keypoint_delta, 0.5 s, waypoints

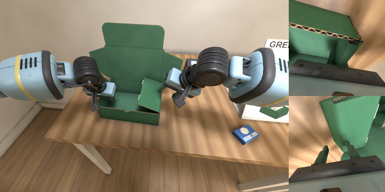R 91 347 338, -33 84 42, -89 -43 15, 56. L -163 421 367, 4 95 31, -99 -1 16, 9. Base. Head 1 47. Camera 1300, 0 74 68, 100 0 0

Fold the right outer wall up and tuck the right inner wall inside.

R444508511535499491540530490 L501505498512499505495498507 B500500500 E501500
